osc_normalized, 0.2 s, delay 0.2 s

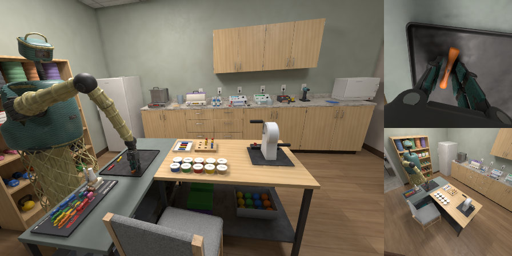R 667 -38 15, 0 0 -100, -98 21 0, 32. Base. Camera 1313 -1060 712, -16 93 -33, 99 15 -6

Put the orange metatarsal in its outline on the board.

[-0.004, 0.001, 0.003, 0.000, 0.000, 0.000, 1.00, 0.000, 0.000, 0.000]
